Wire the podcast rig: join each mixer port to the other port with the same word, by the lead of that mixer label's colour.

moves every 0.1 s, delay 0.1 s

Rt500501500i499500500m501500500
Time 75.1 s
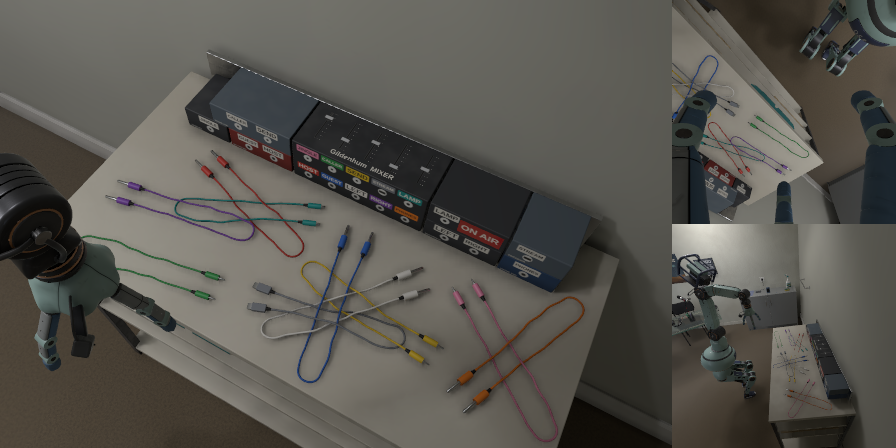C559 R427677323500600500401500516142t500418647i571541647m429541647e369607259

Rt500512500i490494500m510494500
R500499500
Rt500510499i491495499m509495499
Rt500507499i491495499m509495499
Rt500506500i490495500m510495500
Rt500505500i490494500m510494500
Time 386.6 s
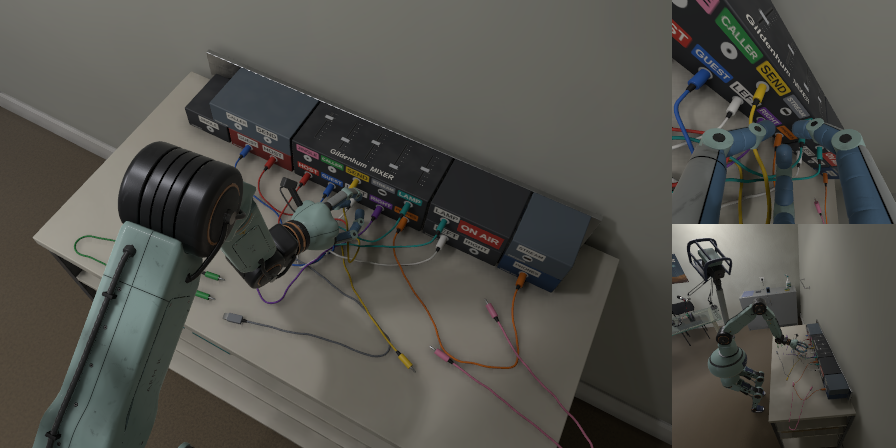C559 R510736403568537564573454449022t500481647i516509647m483510647e459631337

R506502478498519502500
R506501478498519502500
R506501478499520502500
R506501478499520503500
R506501478499519503500
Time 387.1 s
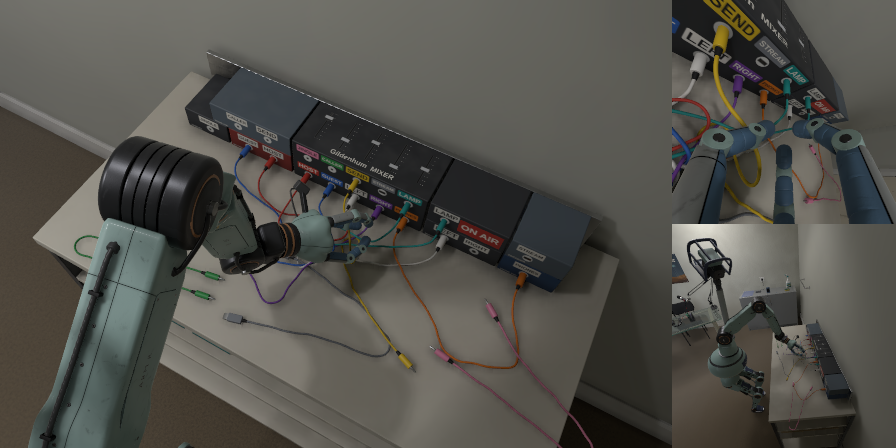C559 R514737390584541535552455427022t500481647i516509647m483510647e454630338

R506501478499519503500
R507502477499519502500
R507502478499519502500
R507501478500519503500
R507501478500519503500
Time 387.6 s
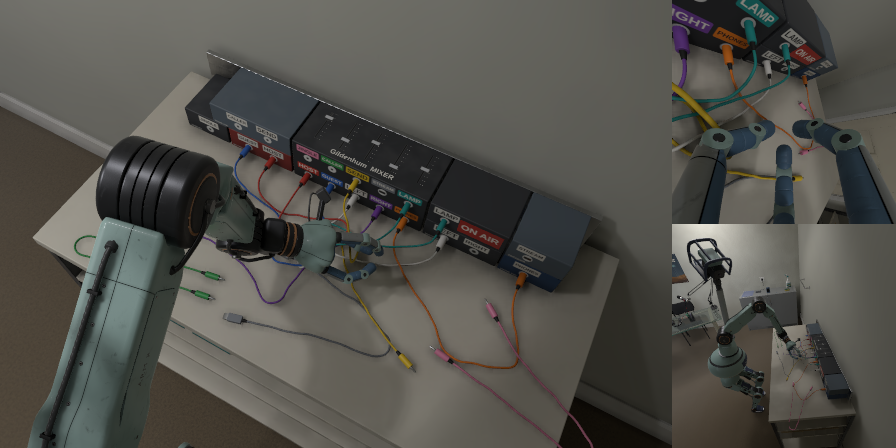C559 R518738377589546503526456414022t500481647i516509647m483510647e454631339

R507501477500520503500
R507501478500519502500
R507501478501519502500
R507501477501519503500
R508502477501519503500
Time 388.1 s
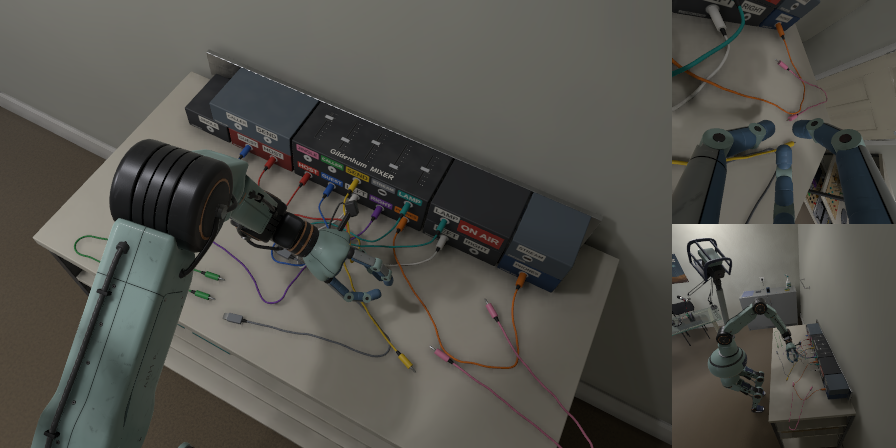C559 R522739364582551473496458409022t500481647i516509647m483510647e457633339

R508503478501519502500
R507505480501519502500
R507509483501519502500
R507514486501519502500
R507519489501516502500
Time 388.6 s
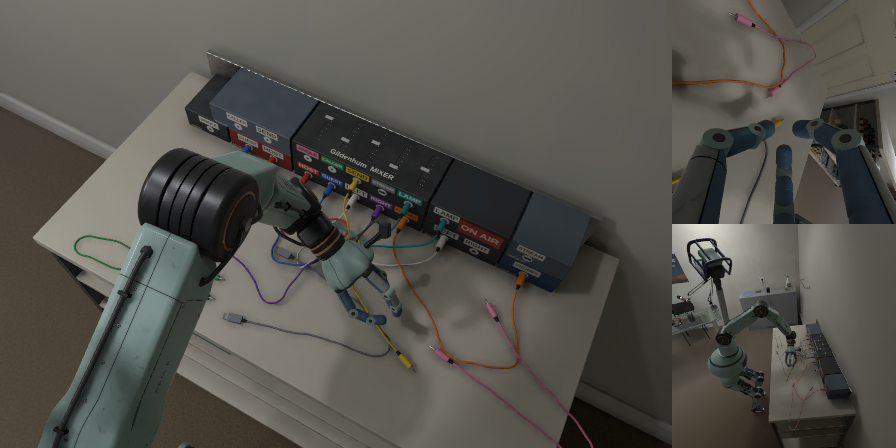C559 R526741352565555448467459415022t500481647i516509647m483510647e464637339

R505522492501513502500
R503518495501508501500
R501513498
R500506499500501500500
hold
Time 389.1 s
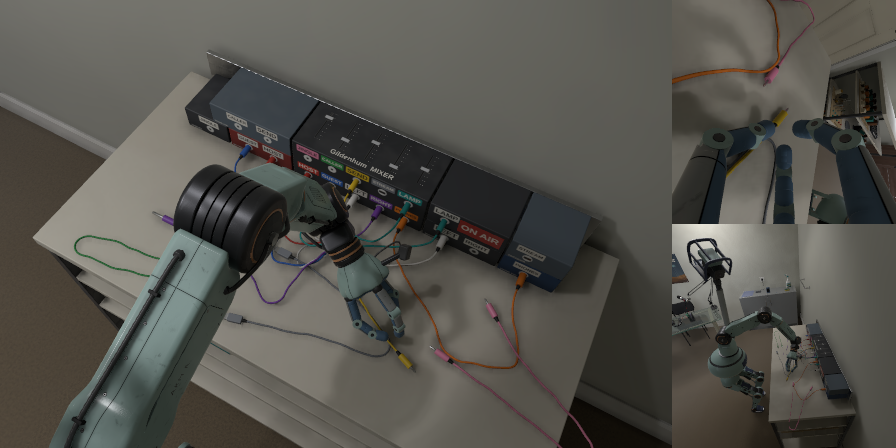C559 R528751348552558437451459423022t500481647i516509647m483510647e470647341

R500500500
hold
R501500499
R503502495
R507505490
R511509484
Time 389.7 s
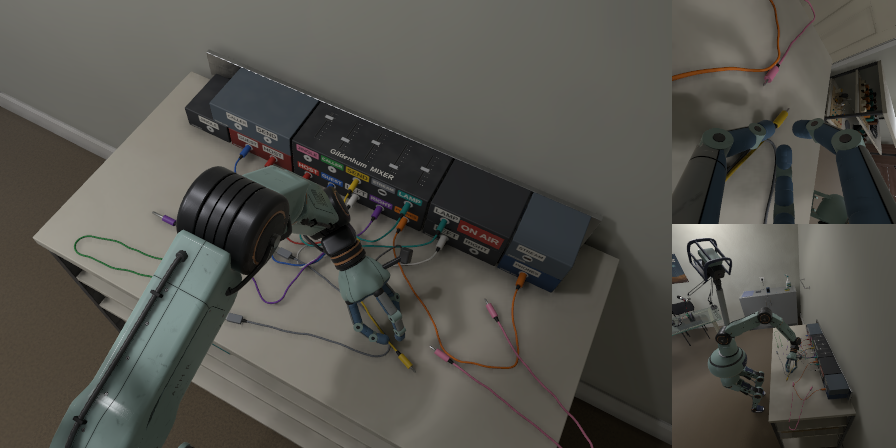C559 R529752346551558436451459423022t500481647i516509647m483510647e471647341

R512512480
R509513484
R506513492
R503511496
R501508498t500505500i495497500m505497500
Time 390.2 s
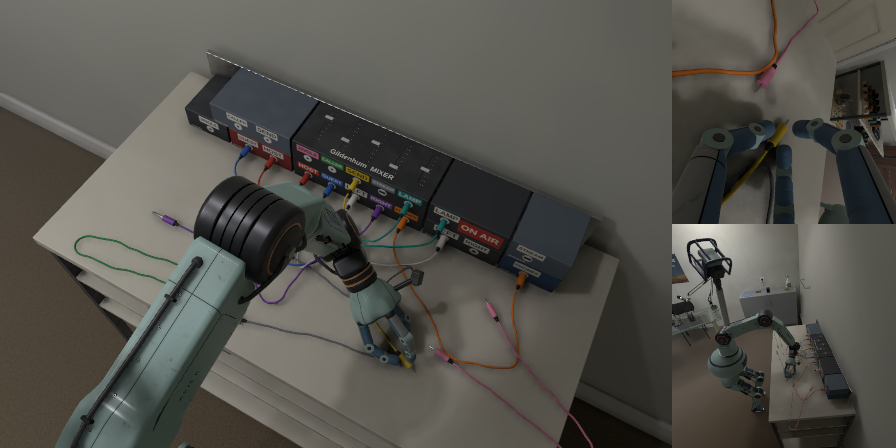C559 R534758339551557436451459423022t500481647i516509647m483510647e475650339

R500505499
R500505500t500504501i495497500
R500504500t500504501i496498500m504497500
Rt500500499i497498498m503496498
Rt500500499i495497497m505494496
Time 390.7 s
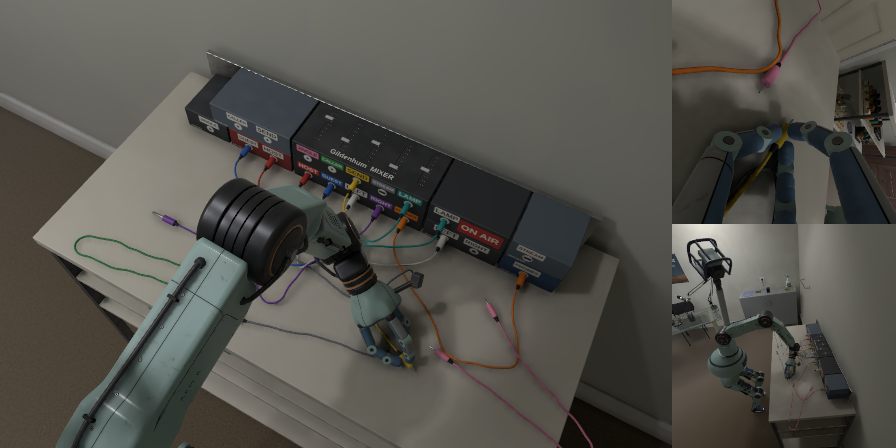C559 R534760339552557436451459423009t500489646i511506647m488510647e476652340

hold
R499501500
R499499500m503494498
R499495500
R499490501i501501500m502496498
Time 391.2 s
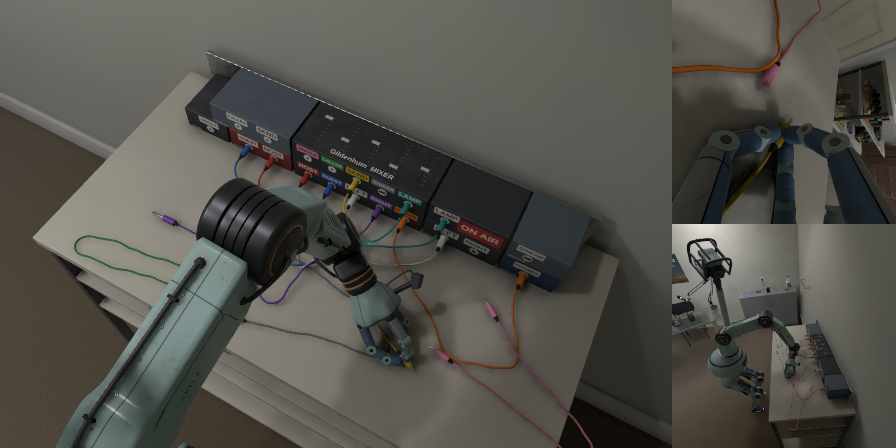C559 R534760339551557436451459423006t500487646i506504644m489508646e476651339

R499486501i502501500m501497499
R500484501
R500486501
R500490501t500503499i500500501m502497499
R500495500
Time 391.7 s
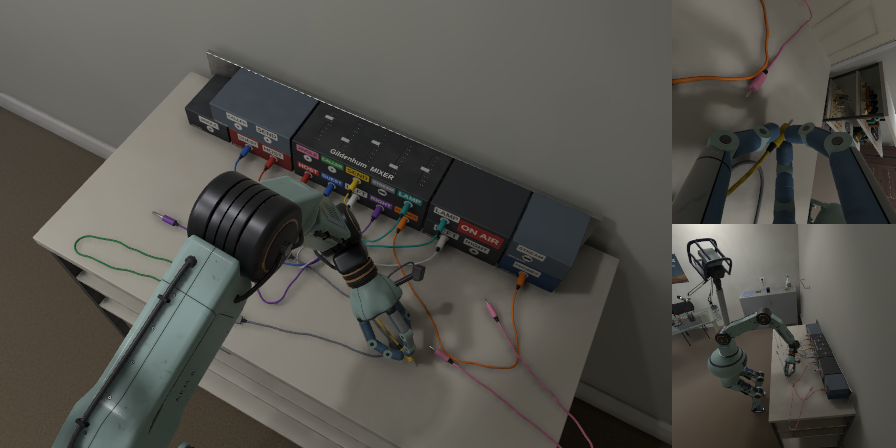C559 R533752339552558437451459423008t500486646i508505644m488507646e475646338

hold
hold
hold
R511500503t500503499i499499499m503496498
R524501505501498500500
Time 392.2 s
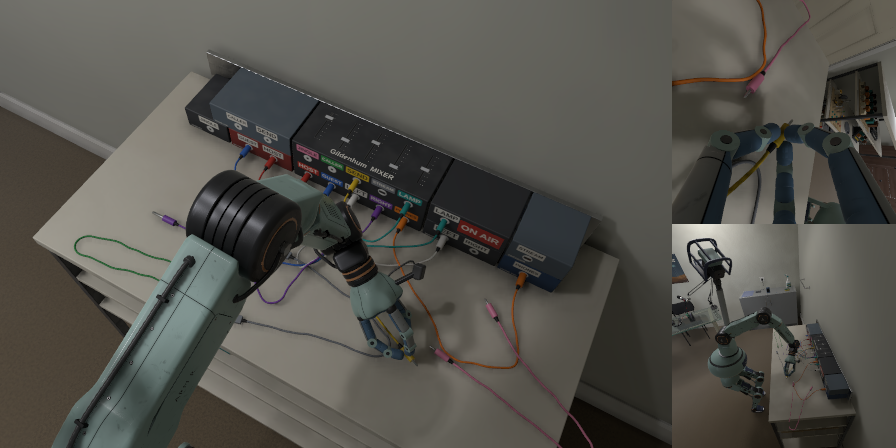C559 R534752339551558436451459423008t500487646i508505645m488508647e474645338

R533502505501497500500
R537503505501497500500
R529506501500497500500
R517510495500498500500
R508510495
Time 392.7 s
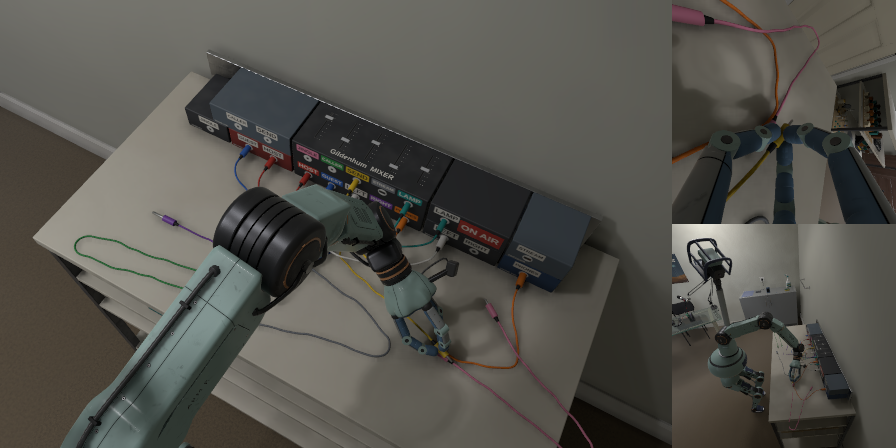C559 R550754341554558439454459421007t500487646i507504644m488508646e481651336

R503507497t500502499m502497499
R501506499499500499500t500501500m501499500
R500506499498500498500t500499500i501501500m499501500
R500506499497500497500t500498500i502501500
R500507499497500497500
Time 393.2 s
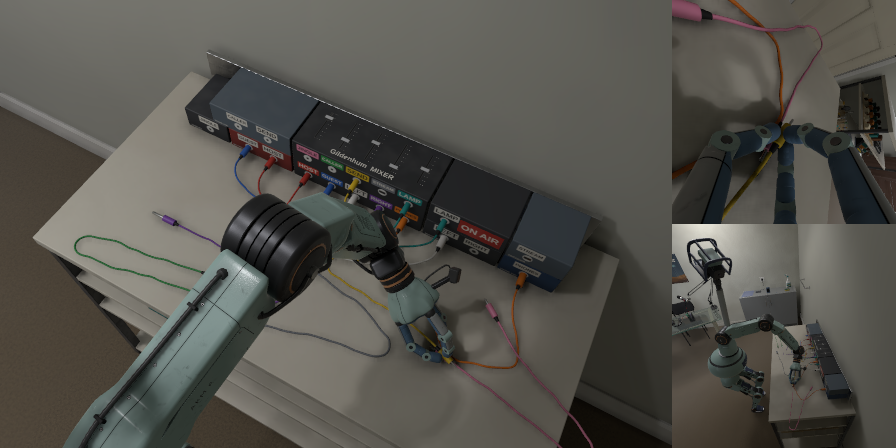C559 R551757340555556438454459422009t500486646i508504644m488509647e483655336

Rm499499500
hold
Ri498498499
Rt500501500i501501501m502498499
Rt500504498i497498499m506496497
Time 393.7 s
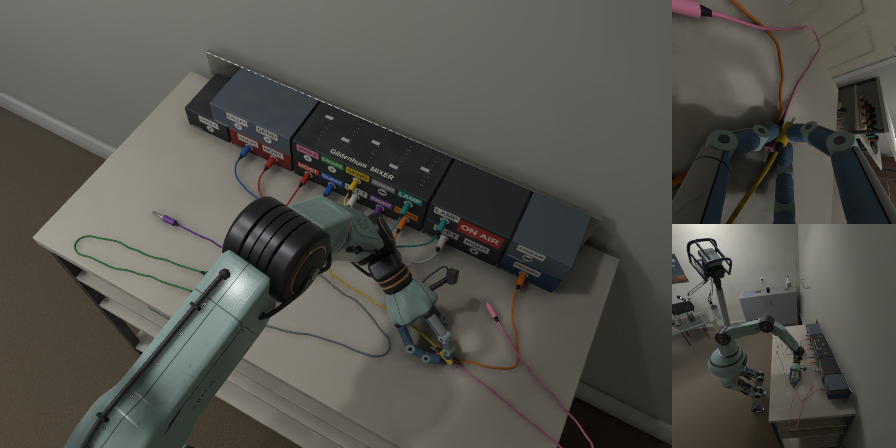C559 R552759340556553437453458422012t500485646i510506645m487508647e483658337

Rt500505498i496498498m507495496
Ri495497498m506496497
hold
hold
hold
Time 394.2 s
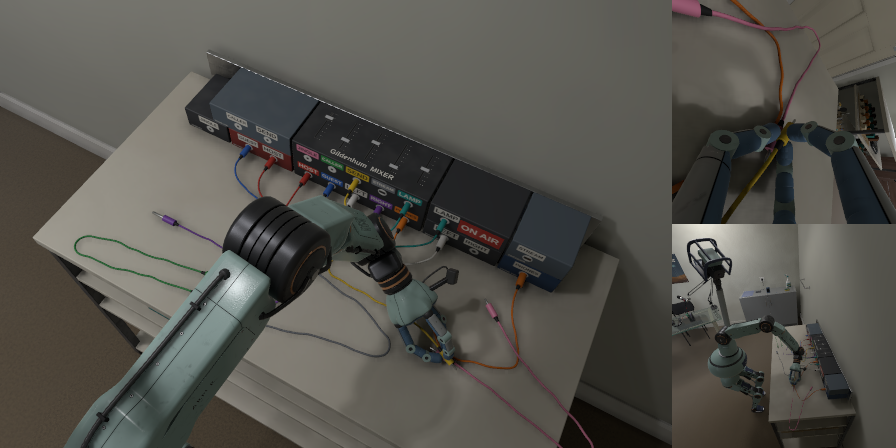C559 R551759340556553437453458422009t500487646i511506645m490507646e483658337

hold
R499498501
R498494502
R498490503i497498498m504497498
R498488503t500502499i498499499m503498499
R498491503
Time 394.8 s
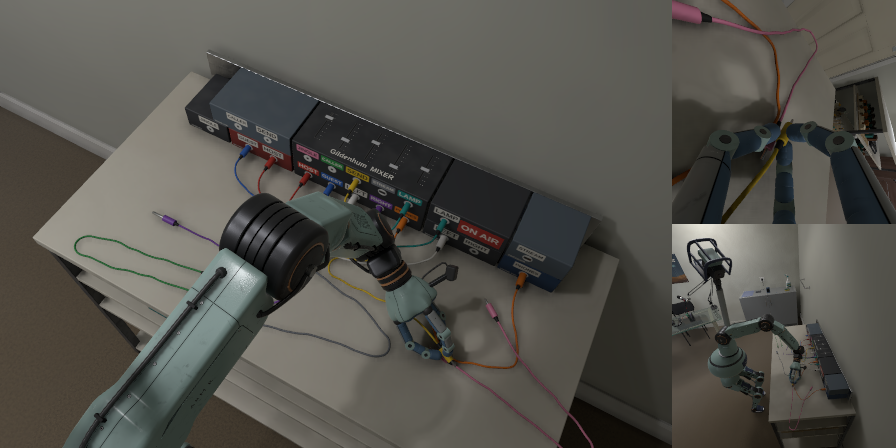C559 R551756341556554437453458422009t500487646i510506645m489507646e482656337

hold
R500499500
hold
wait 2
R497498502498498498500t500504498i495497497m506496496
R495495504497496496500t500511495i488493493m513492492
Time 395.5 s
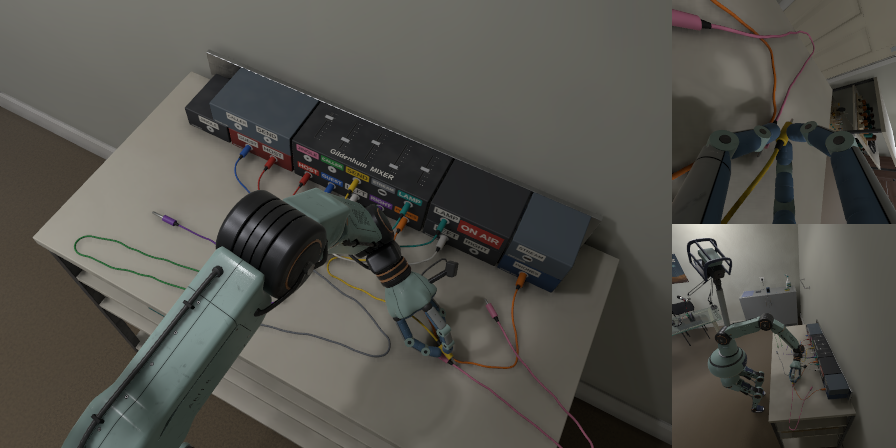C559 R550754341556554437453458422009t500487646i511506645m489507646e481654337

R491491506495493494500t500517491i480488486m521487485
R487487508492490492500t500519489i478487484m523486483
R485485510491488491500i479488484
R484485510491487491500t500519489i478488484m523486483
R483486511492486491500t500517490i480489485m522486484
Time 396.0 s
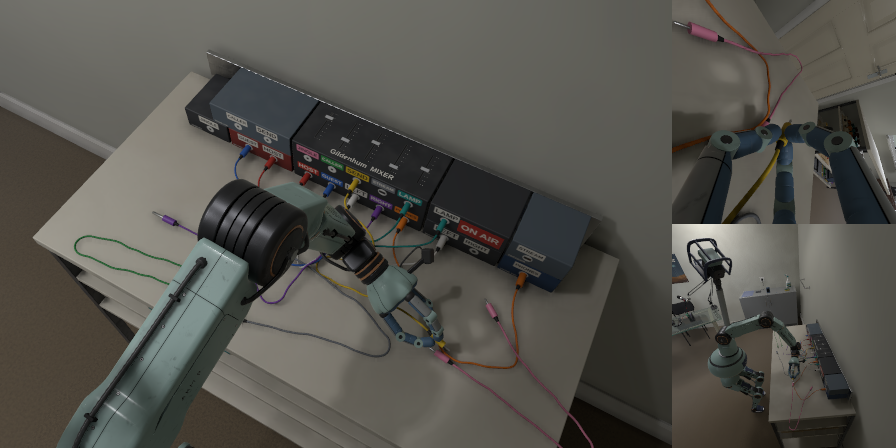C559 R545748345571539442459455420006t500488645i509505644m491506645e475652340

R483488512494485493500t500518489i479488484m522486483
R483490514497484496500t500516490i481489486m521487484
R482492515498483498500m520487485
R481494515499482499500
R481495516500482500500t500517490i480489485m521486484
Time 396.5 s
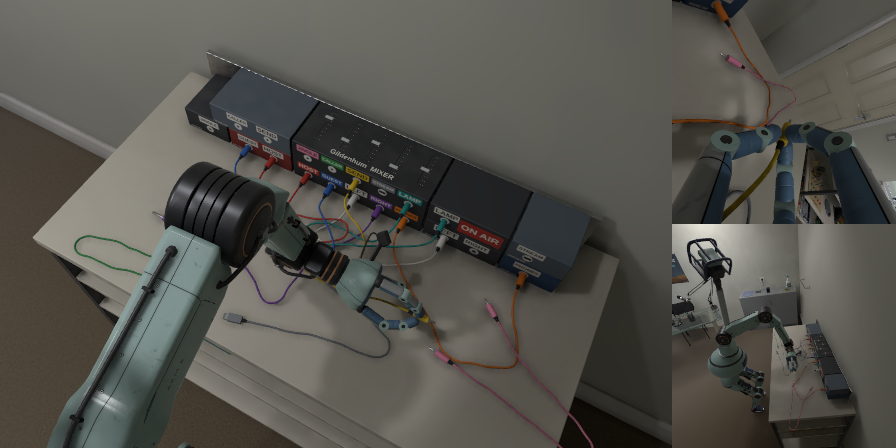C559 R536741352589526463478451415006t500488645i509505644m491506645e466647343

R481495516500481500500
R482494516500481500500
R482494516500482500500
R482494516500482500500
R482495516500481500500
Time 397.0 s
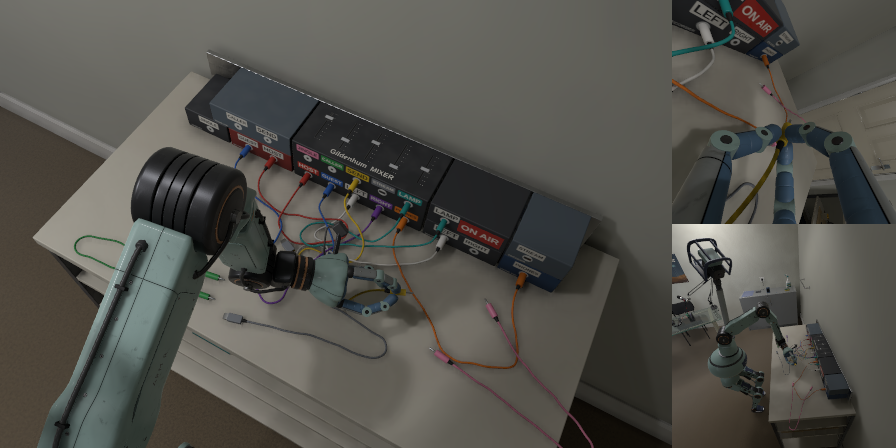C559 R526738362597525496509451413006t500488645i509505644m491506645e459640342

R482495516500481500500
R483495516500481500500
R483494516500481500500
R482496516500482500500t500519489i478488484m523484482
R481497518500482501500t500517490i479489485m521485483
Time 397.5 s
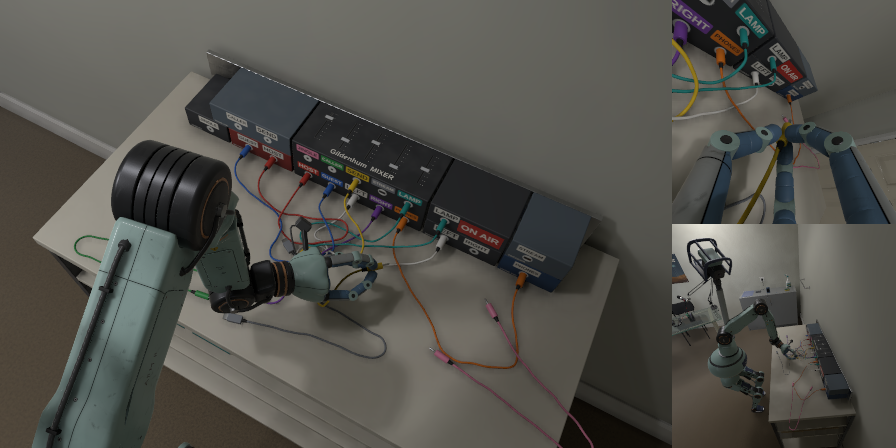C559 R516735371592525530539451422006t500488645i509505644m491506645e456634340

R480498519500481501500
R480499519500481500500t500519489i478488484m523484482
R479500520501481500500t500521487i475486480m526483478
R479500520500480500500t500524485i472485477m529481475
R480500520500481500500t500525484i471484475m530480473
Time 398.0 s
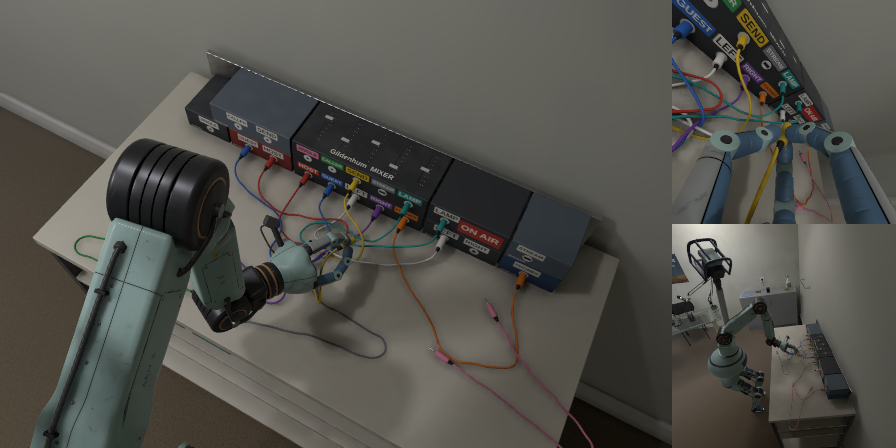C559 R504734382576526559563452440005t500488645i508505644m491506645e456632339

R480500520500481500500
R480501520500481500500t500524484i472485476
R480500520500481500500
R480500521500480500500m529481474
R481500521500481500500
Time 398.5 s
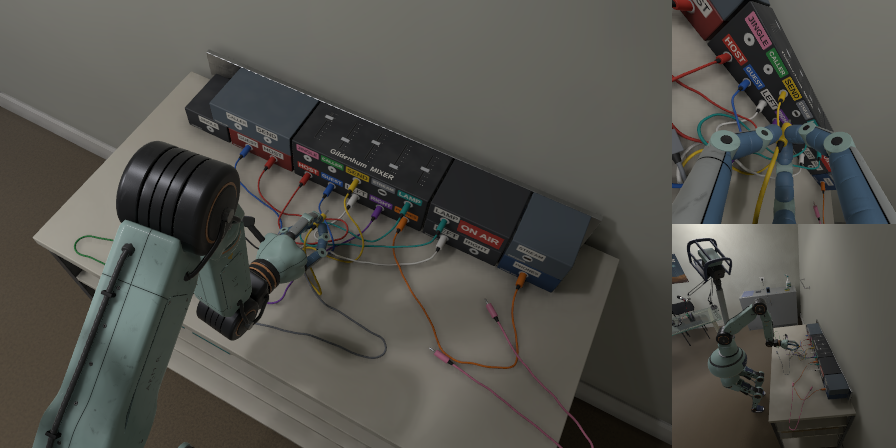C559 R491735394551526582580451466005t500489645i508505644m491506645e459632338

R479501523500482501500
R477502525500484501500
R473504529500488500500
R469506534500492500500
R465507537500495500500t500521487i475486480m526482477
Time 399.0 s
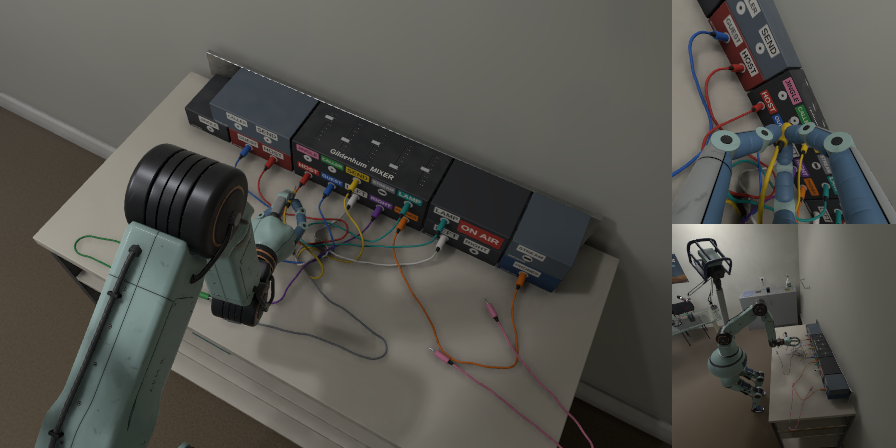C559 R478736407524526593587451491005t500489645i508505644m491506645e460634339

R465507537500496500500t500519488i478488483m524483480
R469508535500500500500t500522486i475486480m526482477
R476508534500504500500t500524484i472485476m529480473
R484508531500510500500
R492508528500514500500
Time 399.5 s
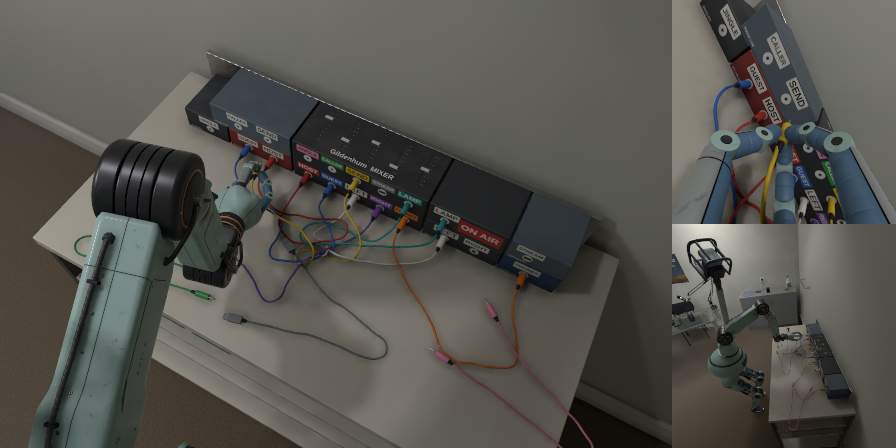C559 R460740426522526594587451493005t500489645i508505644m490506645e447640346

R497508524500514500500
R500507519500512500500
R502504513500508500500
R502502507t500524484i472484475m530482474
R502501503500501500500t500522486i474485478m528483477
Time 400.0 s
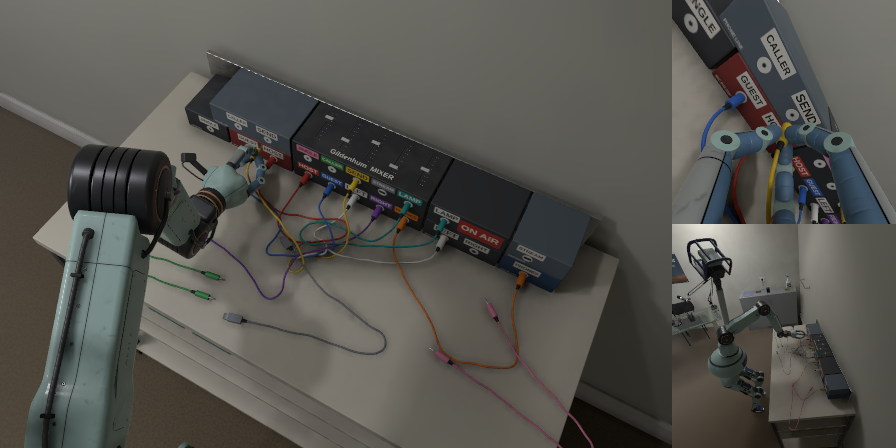C559 R459743438541526587584451475005t500489645i508505644m490506645e436648351

R501500501t500517490i480488485m522487484
hold
hold
hold
hold
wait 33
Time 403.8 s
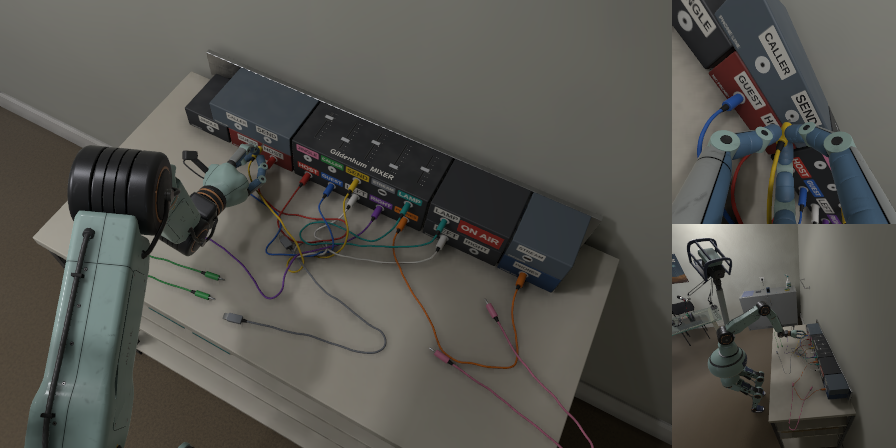C559 R459744439542526587583451474005t500489645i508505644m491507645e436648351

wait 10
R501500502499501500500
R502500504499502501500
R502499505499503501500
R502499505498503501500
R503499506
R503500505500501500500
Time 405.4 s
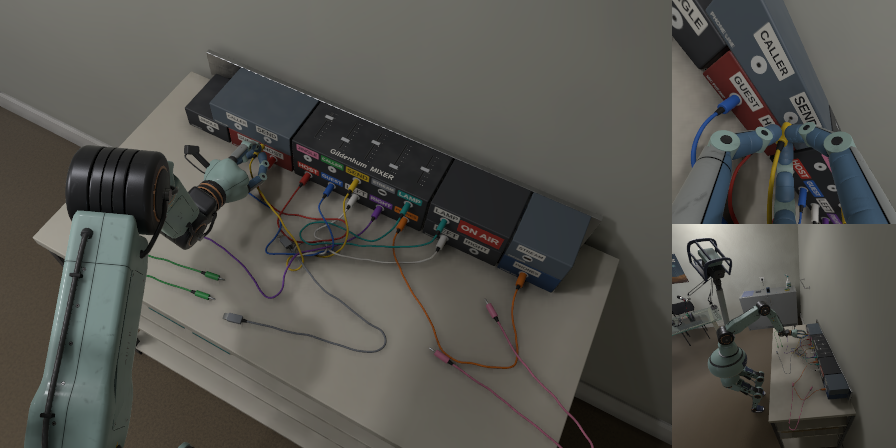C559 R460743441545528585583452472005t500489645i508505644m491507645e435648351

R503501504500501500500
R502500504
R502500504t500518489i478488483m523485482
R503500504t500521487i475486480m526484479
Rt500523485i473484476m529482475
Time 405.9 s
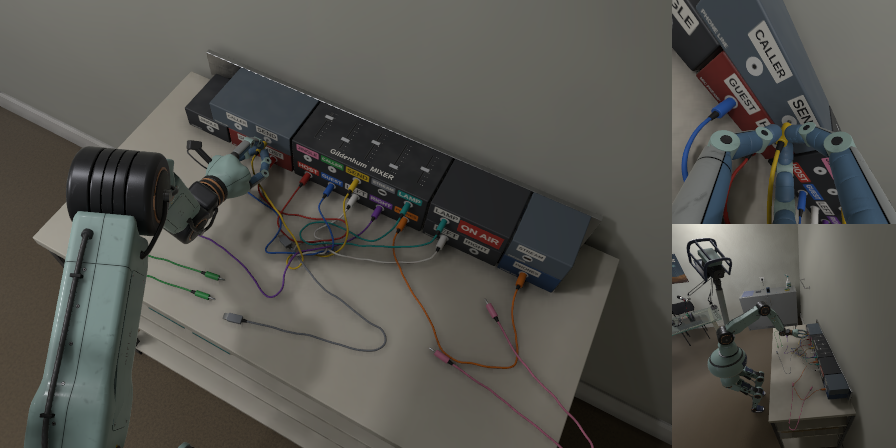C559 R461743443546528584583452471005t500489645i508505644m491506645e436649351

Rt500525484i471484475m530481473
hold
hold
R501500502
R501500503
R503500505
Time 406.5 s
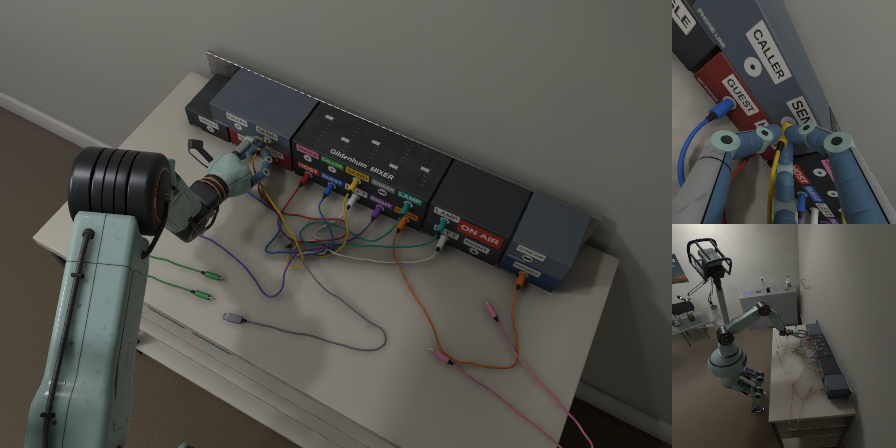C559 R461743443546528584583452471005t500489645i508505644m491506645e436649351

R505500508
R506500509
R506501510
R505501509
hold
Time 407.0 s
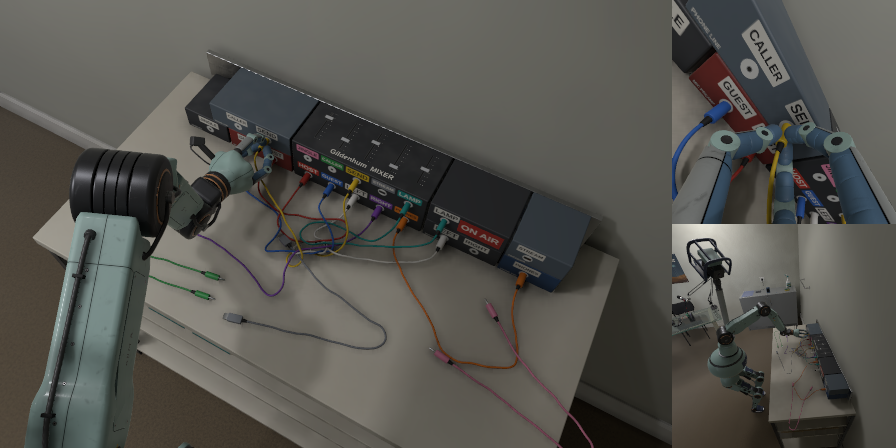C559 R462743445546528584583452471005t500489645i508505644m490506645e436650352

hold
R502501503
R500500500
R499500499
Rt500524484i472484475m530482474
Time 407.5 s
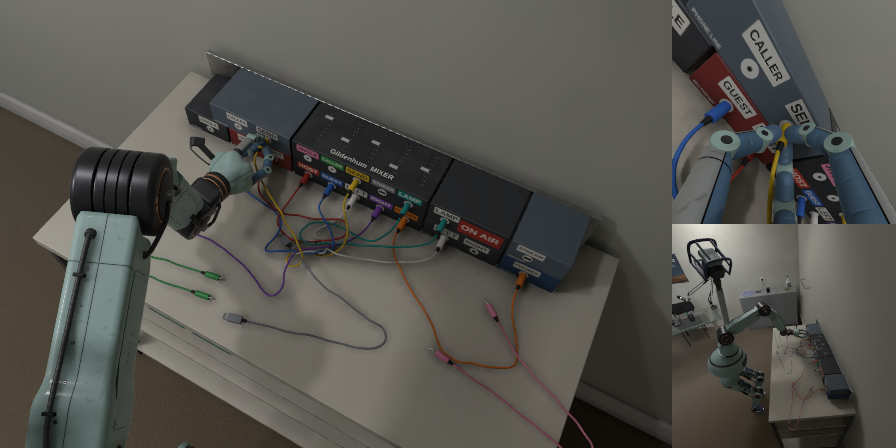C559 R462743445546528584583452471005t500489645i508505644m491506645e436649351

Rt500517490i479488484m523486483
Rt500503497i496497496m506495495
Rt500492501i508504502m493503501
Rt500491502i510506503m491504502
Rt500491503i510506503m491504502
Rt500496501i505503501m495502501
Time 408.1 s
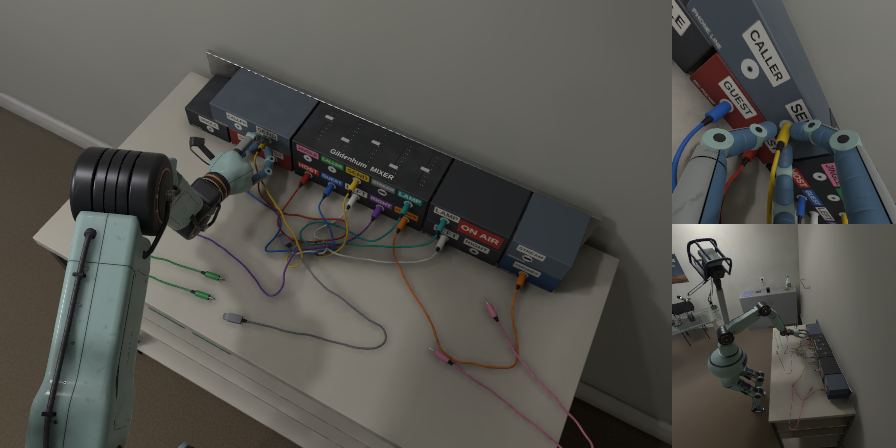C559 R462743445546528584583452471020t500481646i515509646m484509646e436649351

Rt500499500m499501500
Rm501500500
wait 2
R499497497
R497493494
R497487490500499500500
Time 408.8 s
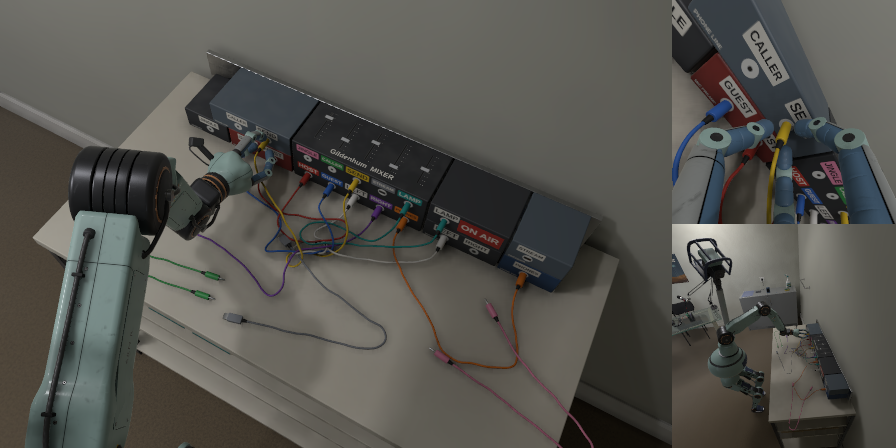C559 R462742444546528584583452471026t500479647i518511646m482510647e436649351

R499484485499497500500t500504500i497498500m503498500
R506486478497493501500t500507497i492495496m509495496
R513491472496489502500t500503500i497498500m502498500
R518496468495485502500t500507497i491495496m509494495
R522500465494483502500t500499502i502501502m498501502
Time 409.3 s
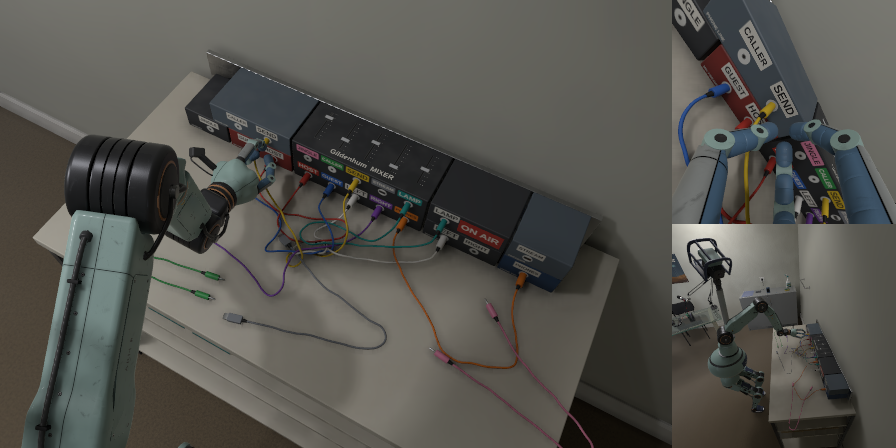C559 R464736432534533588586452484015t500484646i513507645m487507645e441637346

R523501463493483502500t500504498i495497497m506497497
R523501463493482502500t500497502i504503503m495503503
R523501464493482502500i503502502
R524502463492482501500
R524502463493482500500
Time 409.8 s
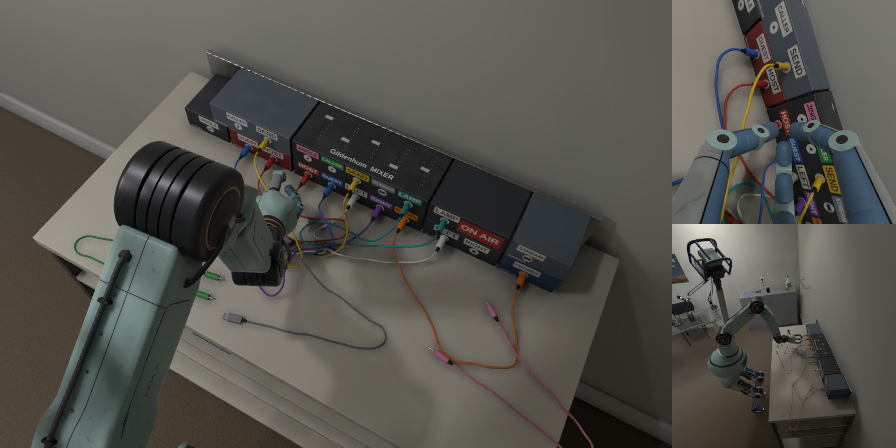C559 R476737413504545589587455519015t500484646i514508646m486508646e461628334

R524502463493482500500t500499500
R524501464492482500500
R524501464492482499500
R524502464493482498500
R524502464493482498500
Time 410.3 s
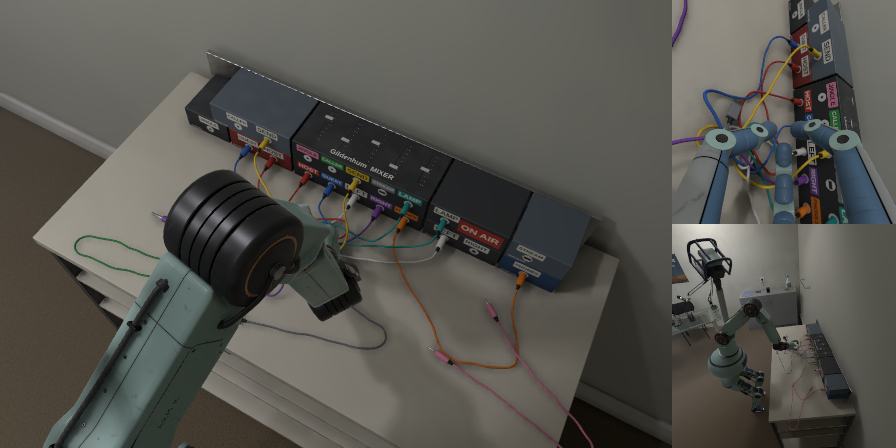C559 R488738393477556579575458551017t500483647i514508646m485508647e476623321

R523502465493482498500
R523504466493482497500
R522510468493482497500
R519516471494482497500
R512521481495486497500
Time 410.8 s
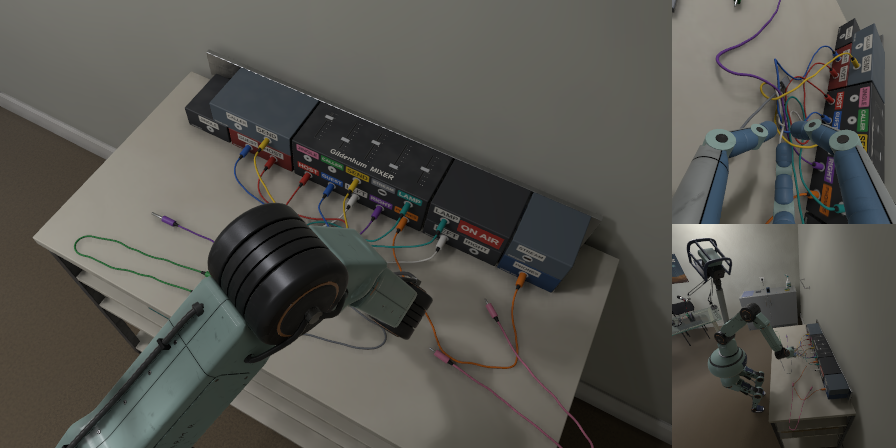C559 R500741374457567561551463577018t500483647i514508646m485508647e487625313

R505523491496490497500
R499519499498494498500
R496512503
R497506503500499500500
hold
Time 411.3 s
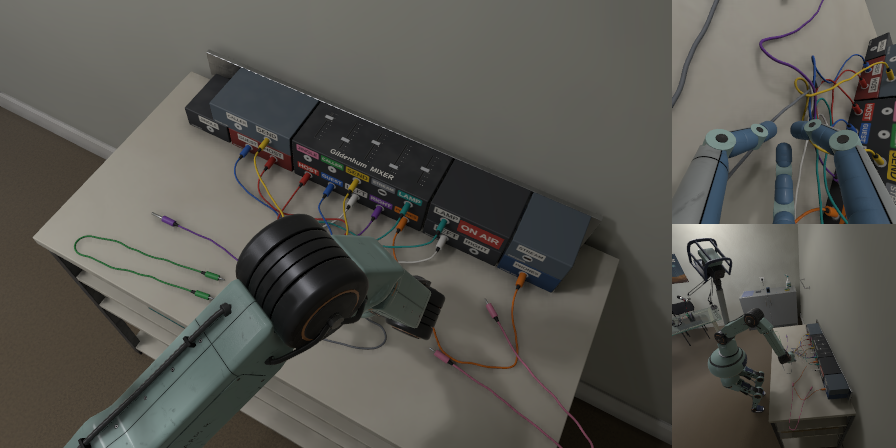C559 R501751371452571552539465585018t500483647i514508646m485508647e492633315

hold
hold
R496502503500501500500t500498500i502501500m498501500
R491505507501502501500
R485509513502504502500
R482512517502505502500
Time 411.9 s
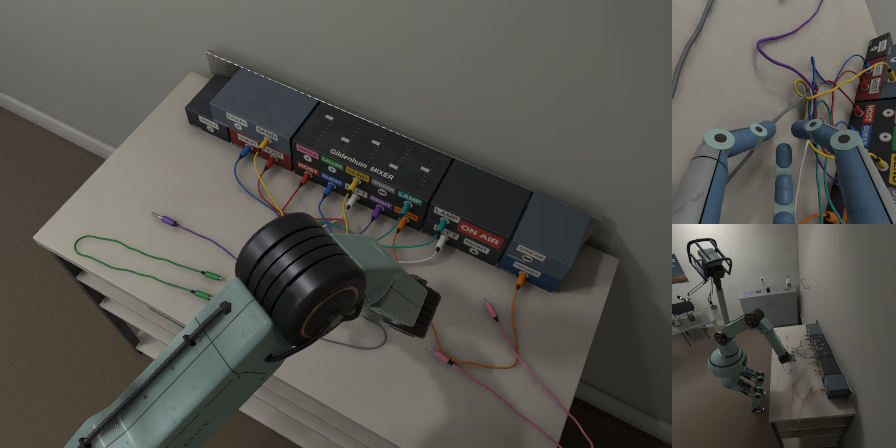C559 R499752373452570553540464584020t500481647i515509646m484509647e492634316

R485513514502504502500
R489513510
R494510505501501500500
R498507502
hold
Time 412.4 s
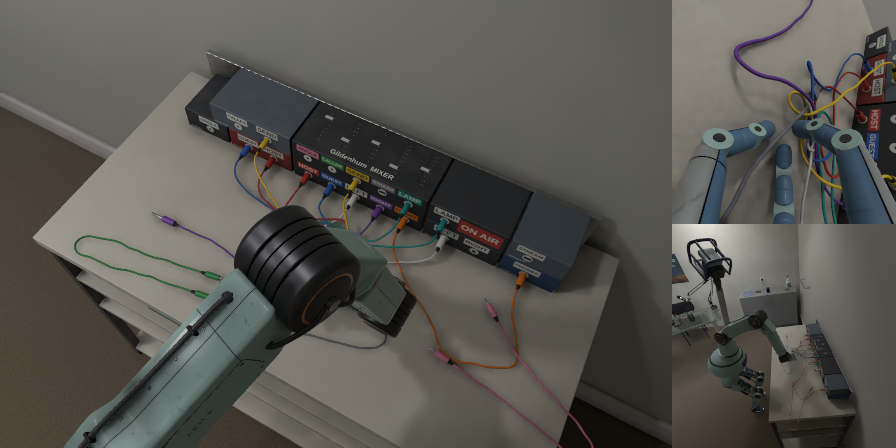C559 R492758379453567557546463581022t500481647i516509647m483509647e490639321

hold
Rt500505500i496498500m505497500
hold
Rt500505500i496497500m505497500
Rt500505500i496497500m505497500
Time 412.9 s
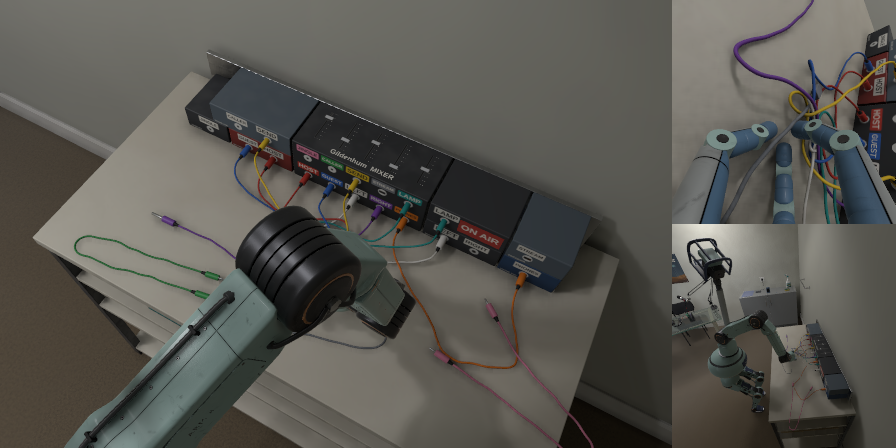C559 R492759379453567557546463581015t500485647i514508647m486508647e491639321

Rt500505500i496497500m505497500
Rt500505500i495498500m506497500
Rt500505500i495497500m506497499
Rt500505500i495497500m506497499
Rt500506500i495497500m506496499
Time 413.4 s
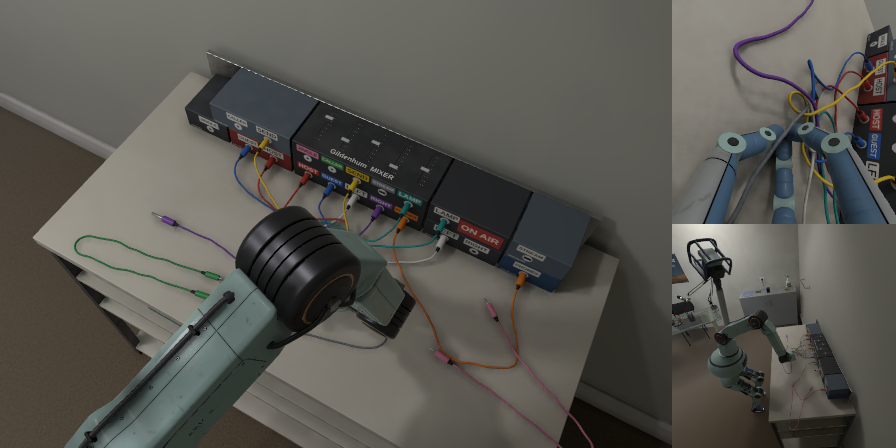C559 R492759379453567557546463581001t500491647i508505647m493504648e491639321

Rt500506499i494496499m506496499
Rt500507498i493496498
Rt500508496i490494494m510494494
Rt500513493i485491490m516491490
Rt500516491i481489487m520488486
hold
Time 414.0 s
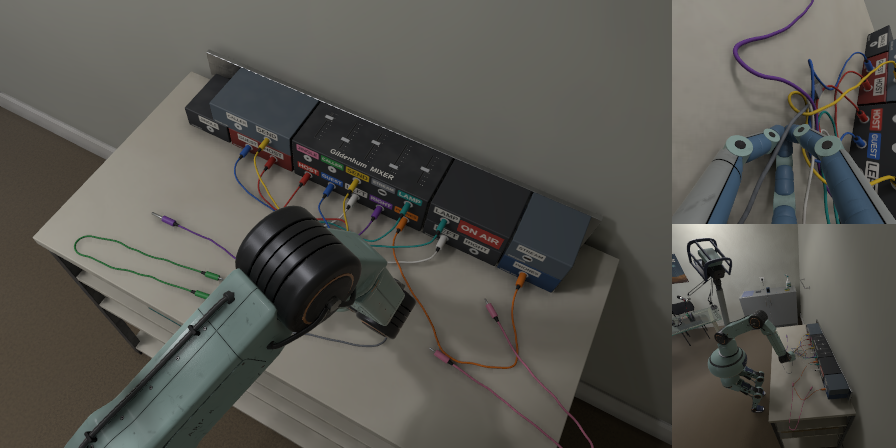C559 R492759379453567557546463581000t500494648i506504648m494504649e491639321

Rm519488487
hold
R501500499
R503499497
R505499493
R506499491
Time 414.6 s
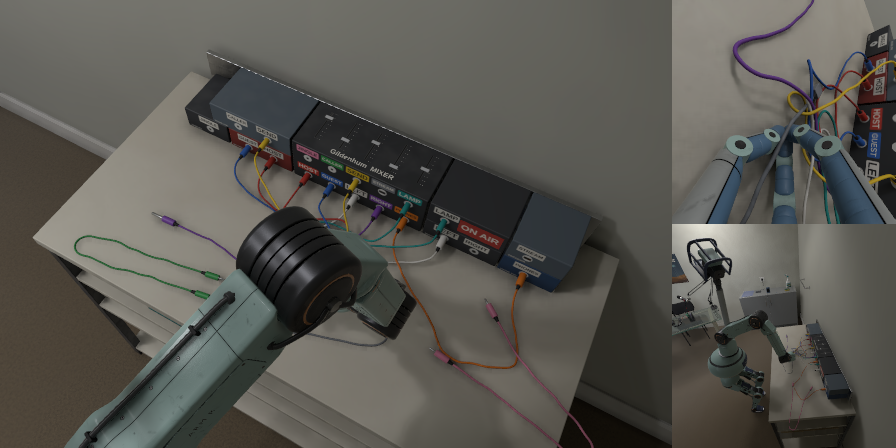C559 R493759378453567557546463581000t500494648i506504648m495504649e491639321

R507499490
R507499491
R506499493
R504499495
hold
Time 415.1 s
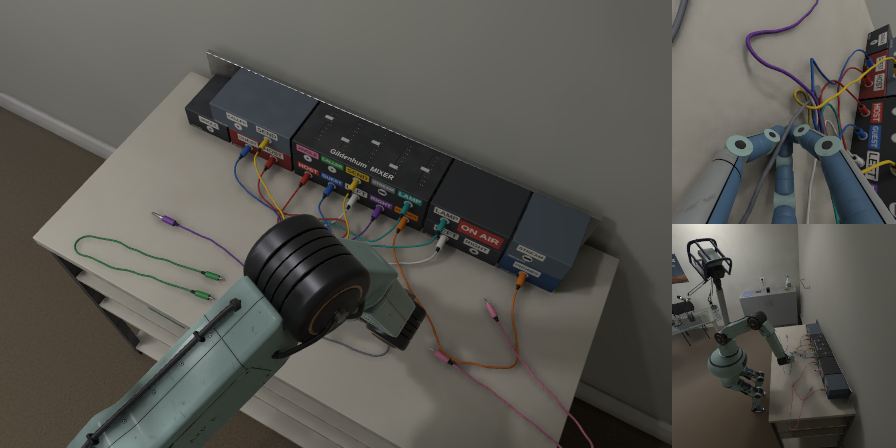C559 R496758374453567557546463581000t500494648i506504648m495504649e493639318

R501500499
hold
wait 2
Rt500513493i483490489m518489488
Rt500504495i492495493m508495492
Rt500492498i505503497m495502497
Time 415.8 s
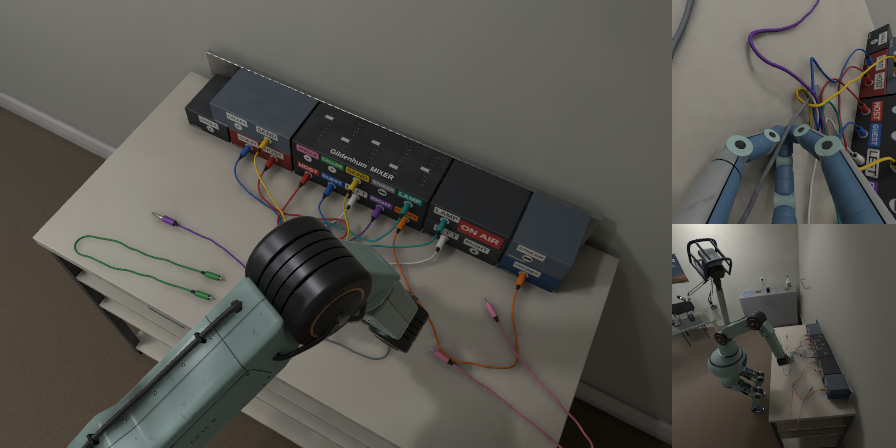C559 R497758373453567557546463581000t500494648i506504648m495504649e493639318

Rt500486499i511506498m488506498
hold
hold
hold
hold
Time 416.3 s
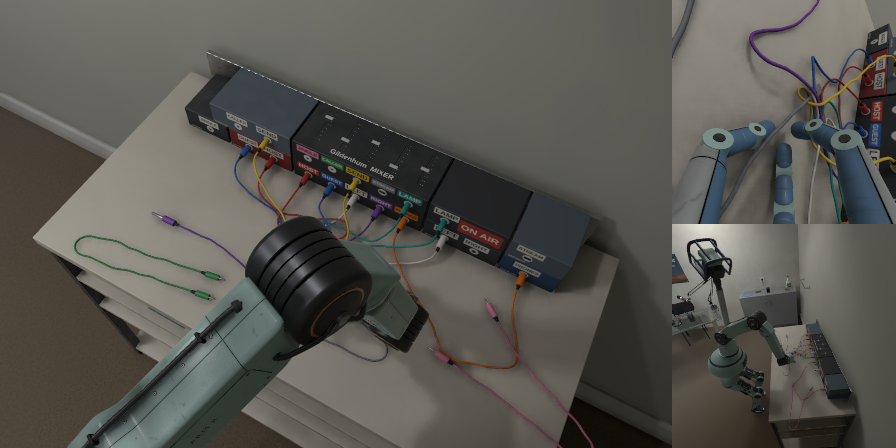C559 R497758373453567557546463581021t500480647i516509646m484509646e493639318

hold
hold
R501497501498500499500
R503493502496500497500
R506489503494500495500
R506487503492500494500
